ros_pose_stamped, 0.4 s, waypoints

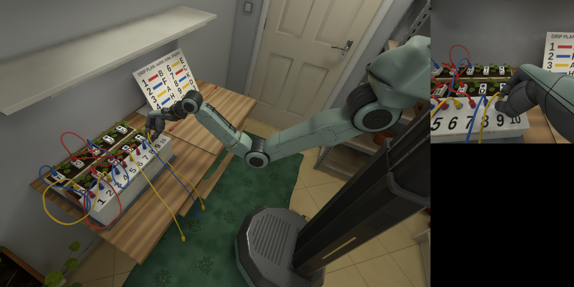R 779 209 964, 14 51 -85, 94 -34 -5, 1, tips 20 42 148, 22 70 150, 8 54 77, -14 51 68. Base. Camera 281 674 1613, 27 -64 -72, -88 -46 9
pose: {position: {x: 0.7794, y: 0.2089, z: 0.9643}, orientation: {x: -0.792, y: -0.547, z: -0.209, w: 0.176}}
gripper: {position: 0.0010}
thumb: {thumb_x: 0.0203, thumb_y: 0.0419, thumb_z: 0.1484}
index: {index_x: 0.0216, index_y: 0.0701, index_z: 0.1500}
middle: {middle_x: 0.0083, middle_y: 0.0538, middle_z: 0.0766}
ring: {ring_x: -0.0141, ring_y: 0.0510, ring_z: 0.0681}
base: {forward: 0.0000, left: 0.0000, turn_left: 0.000}

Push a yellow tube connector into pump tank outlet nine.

pose: {position: {x: 0.7787, y: 0.2095, z: 0.9598}, orientation: {x: -0.792, y: -0.547, z: -0.208, w: 0.176}}
gripper: {position: 0.0000}
thumb: {thumb_x: 0.0223, thumb_y: 0.0613, thumb_z: 0.1414}
index: {index_x: 0.0246, index_y: 0.0521, index_z: 0.1431}
middle: {middle_x: 0.0079, middle_y: 0.0534, middle_z: 0.0767}
ring: {ring_x: -0.0142, ring_y: 0.0510, ring_z: 0.0682}
